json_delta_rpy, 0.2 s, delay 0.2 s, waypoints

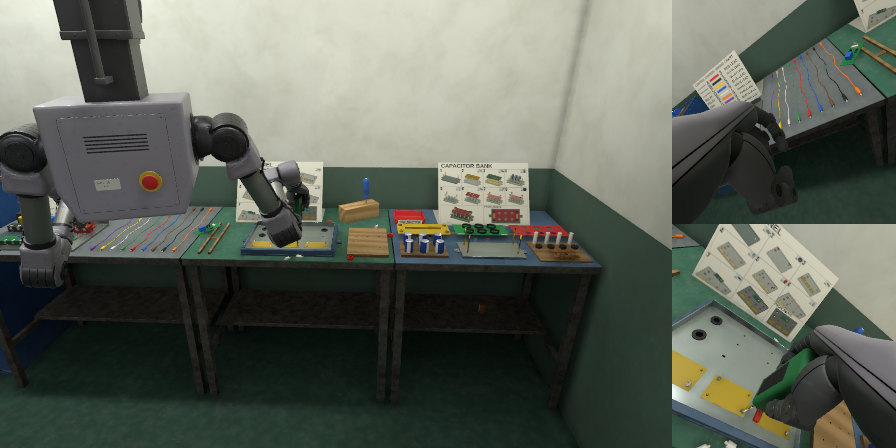R 536 -432 966, 1 -1 -100, 94 -34 1, 35, tips 16 21 124, 23 71 125, 5 71 126, -13 68 122, -32 65 109. L 461 309 1007, 0 0 -100, -100 0 0, 9, tips 15 -30 108, 22 -63 110, 5 -44 74, -11 -40 66, -27 -38 59. Base. Camera -1051 -267 1599, 90 -19 -40, -21 -98 -1

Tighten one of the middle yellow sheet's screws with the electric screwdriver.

{"right": {"position": {"x": -2.2, "y": 0.0, "z": -6.0}, "rotation": {"roll": 0.1, "pitch": 0.2, "yaw": -0.2}, "grip": 0.21, "thumb": {"thumb_x": 4.6, "thumb_y": 44.5, "thumb_z": -18.8}, "index": {"index_x": -2.1, "index_y": -26.5, "index_z": -9.8}, "middle": {"middle_x": 0.0, "middle_y": -14.7, "middle_z": -5.4}, "ring": {"ring_x": 1.0, "ring_y": -7.7, "ring_z": -1.9}, "little": {"little_x": -0.2, "little_y": -0.1, "little_z": 0.0}}, "left": {"position": {"x": -0.4, "y": 0.9, "z": 0.3}, "grip": 0.08, "thumb": {"thumb_x": 0.9, "thumb_y": -0.5, "thumb_z": 0.0}, "index": {"index_x": 0.2, "index_y": 0.8, "index_z": -0.1}, "middle": {"middle_x": 0.0, "middle_y": 0.0, "middle_z": 0.1}, "ring": {"ring_x": 0.0, "ring_y": 0.0, "ring_z": 0.1}, "little": {"little_x": -0.1, "little_y": 0.6, "little_z": -0.3}}, "base": {"forward": -0.2, "left": 0.2, "turn_left": 0.0}}
